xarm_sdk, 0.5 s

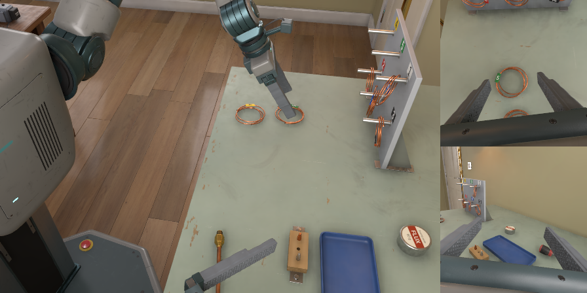R 643 -87 181, 59 80 -7, 80 -59 -6, 128. L 504 470 60, 47 16 -87, 32 -95 0, 95. Camera 638 -363 685, -26 68 -69, 94 35 0
right.set_servo_cartesian([642.9, -87.4, 180.8, -141.6, -84.8, 15.3])
right.set_gripper_position(850)
left.set_servo_cartesian([503.6, 469.6, 59.9, 179.8, -30.0, 19.0])
left.set_gripper_position(633)

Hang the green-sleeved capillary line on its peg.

right.set_servo_cartesian([642.9, -86.6, 180.8, -141.8, -84.8, 15.5])
left.set_servo_cartesian([497.9, 472.9, 59.1, 180.1, -28.2, 19.4])
